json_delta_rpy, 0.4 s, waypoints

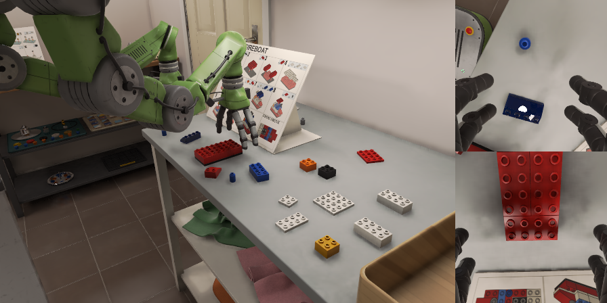R 544 -55 51, 1 0 -100, 24 97 0, 126, tips 18 -73 147, 18 73 147, -18 73 147, -18 -73 147. L 500 183 75, 0 0 -100, 95 31 -1, 78, tips 19 47 146, 18 -47 147, -18 -47 146, -18 47 147. Base. Camera -128 -745 469, 61 66 -44, 71 -70 -7

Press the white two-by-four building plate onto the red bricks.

{"right": {"position": {"x": -34.6, "y": -64.0, "z": 10.0}, "rotation": {"roll": 0.5, "pitch": 0.5, "yaw": 0.5}, "grip": 0.78, "thumb": {"thumb_x": 0.0, "thumb_y": 16.8, "thumb_z": 0.1}, "index": {"index_x": 0.0, "index_y": -18.6, "index_z": 0.2}, "middle": {"middle_x": 0.0, "middle_y": -18.9, "middle_z": 0.3}, "ring": {"ring_x": 0.0, "ring_y": 18.1, "ring_z": 0.3}}, "left": {"position": {"x": 0.0, "y": -0.2, "z": 0.2}, "thumb": {"thumb_x": 0.0, "thumb_y": -0.2, "thumb_z": 0.0}, "index": {"index_x": 0.0, "index_y": 0.3, "index_z": 0.0}, "middle": {"middle_x": 0.0, "middle_y": -0.1, "middle_z": -0.1}, "ring": {"ring_x": 0.0, "ring_y": -0.1, "ring_z": 0.0}}, "base": {"forward": -0.1, "left": -0.6, "turn_left": 0.0}}
